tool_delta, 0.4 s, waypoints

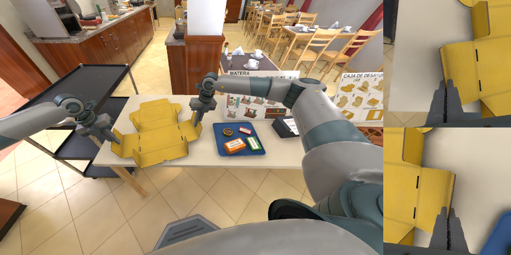R 28 543 511, -22 97 -7, 93 23 29, 2. L -383 545 388, 21 97 6, 93 -22 28, 2. Base. Head -15 48. Camera 606, 0 74 67, 100 0 0

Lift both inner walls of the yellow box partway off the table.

R500465461476500500498 L500535460525500500498 B500500500 E501500
